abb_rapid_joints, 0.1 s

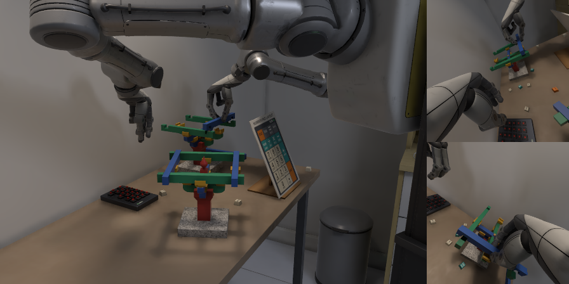R joints 53 20 -54 101 30 -80 45, 650 62 978, 0 1 -100, 87 49 1, 9, tips 16 37 134, 25 62 135, 7 62 135, -11 47 60. L joints 50 87 -72 122 64 -32 25, 574 355 979, 0 0 -100, -82 57 0, 25, tips 15 -30 134, 25 -71 135, 7 -71 135, -11 -43 71. Torso joints 791. Base. Camera -464 739 1288, 83 -48 -29, -51 -86 0
T_ROB_R: MoveAbsJ [52.5,19.6,-53.9,101.2,30.4,-80.3,45.3], vmax, fine, tool0;
T_ROB_R: g_MoveTo 9.1;
T_ROB_R: Set_thumb [16.3,36.8,134.4];
T_ROB_R: Set_index [25.4,61.8,135.5];
T_ROB_R: Set_middle [7.2,62.4,135.0];
T_ROB_R: Set_ring [-10.7,46.8,60.3];
T_ROB_L: MoveAbsJ [50.5,87.3,-71.7,122.3,64.3,-32.5,24.6], vmax, fine, tool0;
T_ROB_L: g_MoveTo 25.0;
T_ROB_L: Set_thumb [15.1,-29.8,134.5];
T_ROB_L: Set_index [25.2,-70.8,135.3];
T_ROB_L: Set_middle [6.9,-71.2,134.9];
T_ROB_L: Set_ring [-11.0,-43.4,71.1];
Set_torso [790.5];
Set_base [0.0,0.0,0.0];

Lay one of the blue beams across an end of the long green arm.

T_ROB_R: MoveAbsJ [52.7,19.6,-54.2,100.9,30.6,-80.0,44.5], vmax, fine, tool0;
T_ROB_R: g_MoveTo 0.0;
T_ROB_R: Set_thumb [16.3,51.9,129.4];
T_ROB_R: Set_index [23.6,52.8,132.1];
T_ROB_R: Set_middle [6.1,57.2,132.3];
T_ROB_R: Set_ring [-10.6,46.2,60.6];
T_ROB_L: g_MoveTo 25.5;
T_ROB_L: Set_thumb [15.0,-29.5,134.5];
T_ROB_L: Set_middle [6.9,-71.3,134.9];
T_ROB_L: Set_ring [-11.1,-43.8,70.5];
Set_base [0.0,0.1,0.0];
